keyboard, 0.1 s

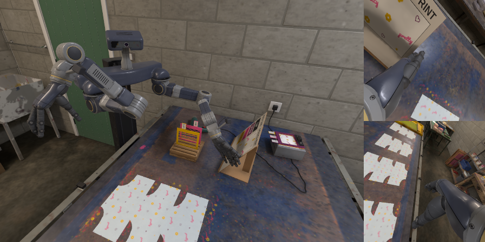R -385 332 500, 14 99 -6, -64 5 -77, 96, tips 15 -12 123, 21 106 124, 4 106 125, -13 107 122, -28 104 102. L 246 617 652, -8 47 -88, -78 -57 -24, 29, tips 55 -104 74, 27 -143 97, 4 -153 103, -18 -145 97, -40 -124 83. Base. Camera 790, 2 51 86, 100 -5 0

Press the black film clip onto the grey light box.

L> x1 middle 0 1 1
